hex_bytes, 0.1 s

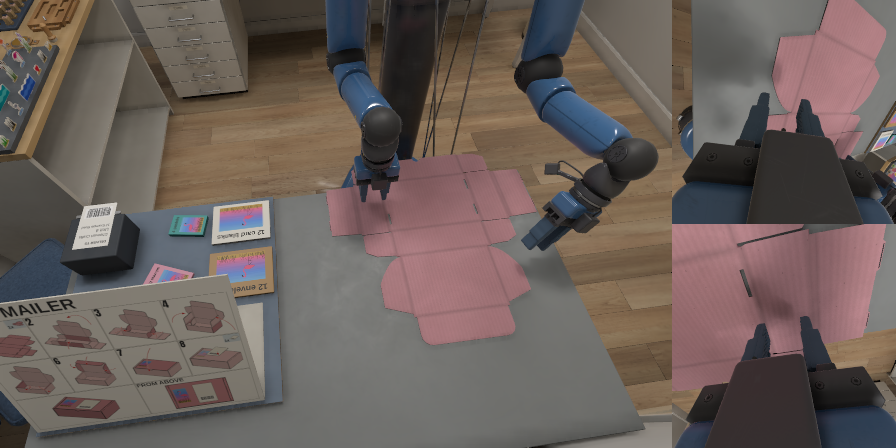R 74 720 505, 0 100 0, -99 -1 -12, 40. L 415 689 350, -42 86 -29, -86 -48 -18, 36. Base. Camera 761, -2 86 50, 100 2 0

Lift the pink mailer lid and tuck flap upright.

70D7658168008008009308FA88A8596B08657BF9DF800800800
